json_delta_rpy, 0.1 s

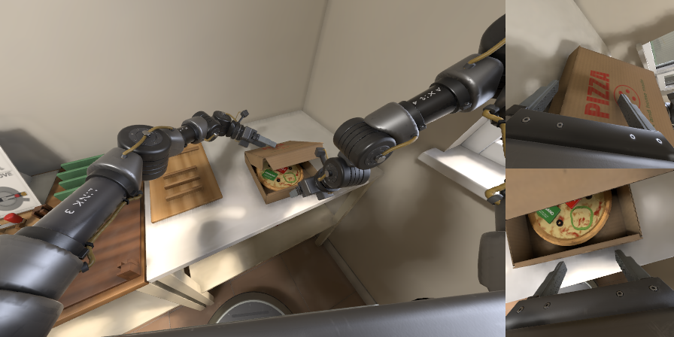R 456 -218 50, 41 11 -91, 25 -97 0, 90. L 672 -116 82, -15 -89 -44, -74 -19 64, 110. Base. Head -5 47. Camera 130 -6 523, 68 -6 -73, -9 -100 0

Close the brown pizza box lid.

{"right": {"position": {"x": 2.9, "y": 1.1, "z": -1.2}}, "left": {"position": {"x": -1.8, "y": -0.8, "z": -1.6}, "rotation": {"roll": 0.5, "pitch": -1.5, "yaw": 0.0}}}
